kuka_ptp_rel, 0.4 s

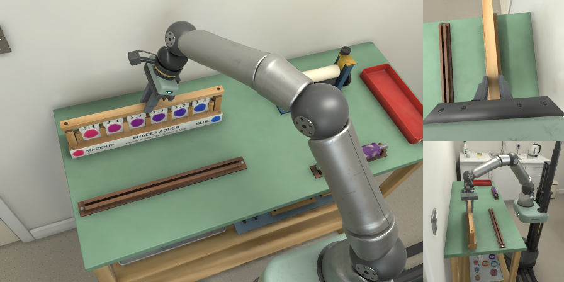R joints -31 37 -6 71 28 64 106, 579 378 131, -1 40 -91, 100 2 0, 21. Torso joints 440. Base. Camera -55 508 940, 49 -26 -83, -34 -94 10

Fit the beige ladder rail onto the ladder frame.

PTP_REL {A1 0.08, A2 0.44, A3 0.17, A4 0.89, A5 0.23, A6 -1.21, A7 -0.60}
GRIP(11.1)
